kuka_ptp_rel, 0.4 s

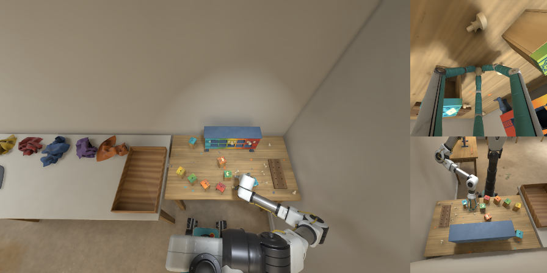R joints 23 52 -71 114 14 -70 56, 476 -256 819, 39 -10 -92, 90 27 35, 18, tips 0 -15 198, 14 8 199, -14 8 198. Torso joints 529. Base. Camera 44 -4 2041, 54 5 -84, 8 -100 0

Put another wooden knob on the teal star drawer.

PTP_REL {A1 3.79, A2 -3.93, A3 3.83, A4 -2.49, A5 5.22, A6 -9.08, A7 6.62}
GRIP(3.8)
